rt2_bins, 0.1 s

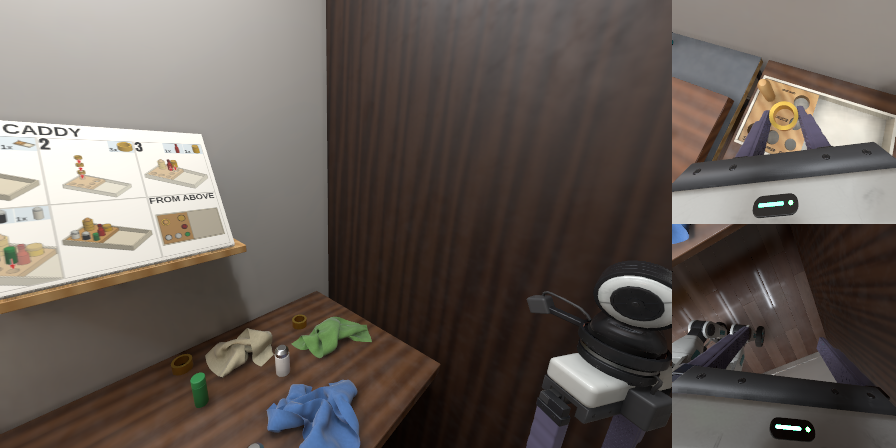R 311 -401 957, 0 0 -100, -4 -100 0, 128. L 394 695 965, 31 48 -82, 84 -54 0, 49. Base. Head -14 14. Camera 161 -23 1355, 94 -24 -25, -25 -97 0

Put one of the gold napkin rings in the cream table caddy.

0 129 128 128 128 128 128 0 118 133 128 128 128 132 196 128 128 124 128 128
